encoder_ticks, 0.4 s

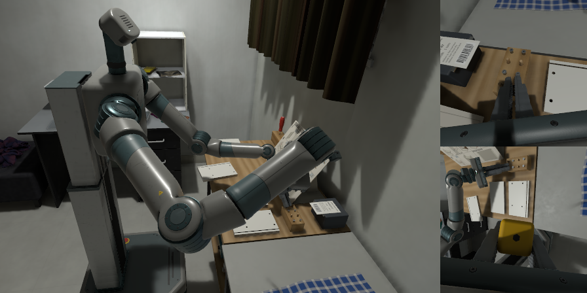R joints 63 63 -39 91 -71 103 -142, 572 -408 393, 0 54 -84, -14 -83 -54, 42. L joints 41 -11 -20 56 39 -67 128, 749 -153 68, 25 -66 -71, -94 -35 0, 6. Torso joints 753. Base. Camera 263 -1051 909, 15 86 -50, 99 -15 4
2770,2769,1610,3081,1241,3217,432,42,2515,1925,1818,2681,2496,1288,3508,6,753,0,0,2048

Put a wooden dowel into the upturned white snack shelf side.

2771,2770,1610,3081,1242,3217,433,32,2489,1961,1808,2810,2494,1217,3576,0,754,0,0,2048
